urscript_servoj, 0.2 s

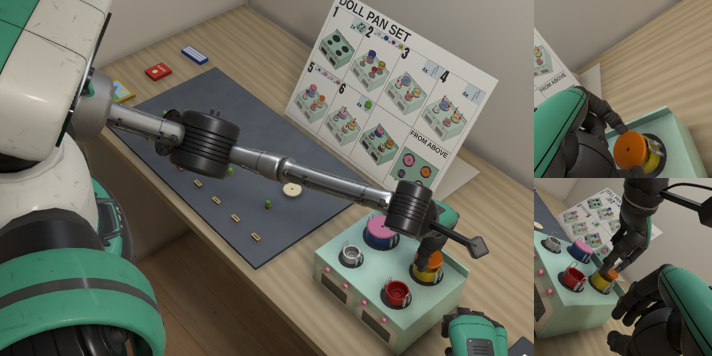R joints 23 22 -1 83 84 -74 -70, 538 -172 136, 21 46 -86, 36 79 50, 12, tips 15 33 124, 21 60 125, 4 61 125, -12 61 122, -28 63 109. L joints 58 -2 -58 63 6 -92 80, 596 -12 129, 0 0 -100, -85 -53 0, 25, tips 15 -19 124, 15 -72 126, 7 -44 65, -10 -41 57, -21 -42 52. Torso joints 292. Base. Camera 99 -584 1029, 24 66 -71, 94 -34 0
servoj([0.4035, 0.3840, -0.0250, 1.4428, 1.4607, -1.2919, -1.2210]) # right
rq_move(223) # right
set_thumb([0.015, 0.033, 0.124]) # right
set_index([0.021, 0.060, 0.125]) # right
set_middle([0.004, 0.061, 0.125]) # right
set_ring([-0.012, 0.061, 0.122]) # right
set_little([-0.028, 0.063, 0.109]) # right
servoj([1.0118, -0.0304, -1.0076, 1.1051, 0.0981, -1.5979, 1.3924]) # left
rq_move(189) # left
set_thumb([0.015, -0.019, 0.124]) # left
set_index([0.015, -0.072, 0.126]) # left
set_middle([0.007, -0.044, 0.065]) # left
set_ring([-0.010, -0.041, 0.057]) # left
set_little([-0.021, -0.042, 0.052]) # left
set_torso([0.292])
set_base([0.000, 0.000, 0.0000])

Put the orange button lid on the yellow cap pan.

servoj([0.4031, 0.3837, -0.0250, 1.4415, 1.4609, -1.2917, -1.2225]) # right
set_ring([-0.013, 0.061, 0.122]) # right
servoj([1.0251, -0.0209, -1.0536, 1.0879, 0.1318, -1.5752, 1.4222]) # left
rq_move(229) # left
set_thumb([0.015, -0.027, 0.123]) # left
set_index([0.016, -0.064, 0.125]) # left
set_ring([-0.010, -0.042, 0.057]) # left
set_little([-0.021, -0.041, 0.052]) # left
